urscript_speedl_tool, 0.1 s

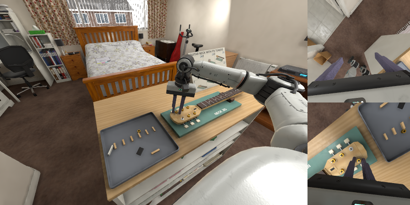R 127 404 435, -1 100 0, -97 -1 24, 24. L -470 266 51, 0 100 0, 17 0 99, 128. Base. Camera 467, 0 62 78, 100 0 0

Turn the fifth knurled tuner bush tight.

speedl(in_tool([0.000, 0.000, 0.000, 0.04, 0.00, -0.61]), a=5) # right
rq_move(254) # right
speedl(in_tool([0.000, 0.000, 0.000, 0.00, 0.00, 0.00]), a=5) # left
rq_move(0) # left
set_base([0.000, 0.000, 0.00])
